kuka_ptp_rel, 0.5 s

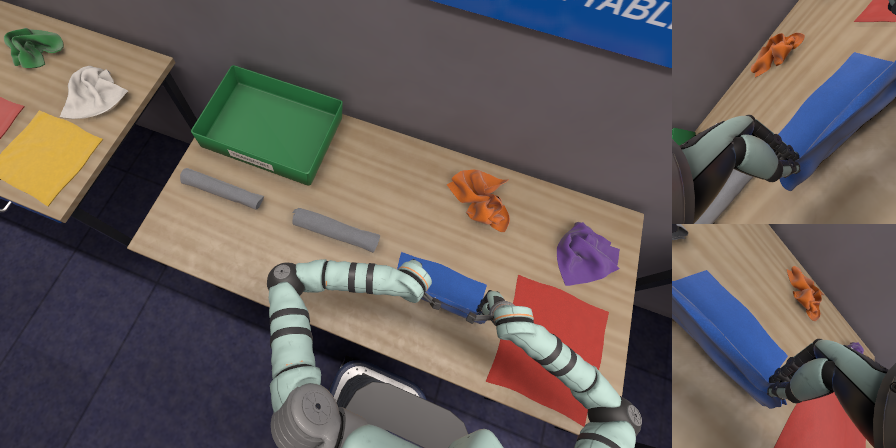R joints 59 40 -51 115 88 -122 114, 450 -89 101, -26 -1 -97, 97 0 -26, 0, tips 13 30 106, 20 40 105, 6 40 106. L joints 59 47 -52 118 88 -115 110, 448 121 101, -26 0 -97, -97 0 26, 0, tips 13 -30 105, 20 -39 104, 5 -41 105. Torso joints 244. Base. Camera 186 225 1122, 31 13 -94, 39 -92 0

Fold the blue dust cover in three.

R: PTP_REL {A1 0.60, A2 -2.11, A3 1.17, A4 -8.14, A5 0.88, A6 2.87, A7 -6.23}
L: PTP_REL {A1 1.33, A2 -2.48, A3 0.50, A4 -9.06, A5 2.08, A6 1.97, A7 -6.72}
L: GRIP(0.4)
